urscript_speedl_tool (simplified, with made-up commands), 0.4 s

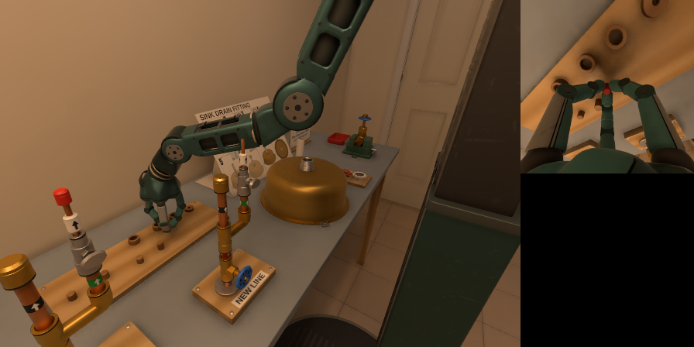R -241 426 553, 0 100 0, 97 0 -26, 7, tips 0 -12 151, 10 6 151, -10 6 151. Base. Camera 467, 0 44 90, 100 -1 0

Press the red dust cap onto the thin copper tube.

speedl(in_tool([0.012, -0.008, -0.211, 0.01, 0.00, 0.20]), a=5)
rq_move(248)
set_thumb([0.000, 0.000, 0.000])
set_index([0.000, 0.000, 0.000])
set_middle([0.000, 0.000, 0.000])
set_base([0.000, 0.000, 0.000])
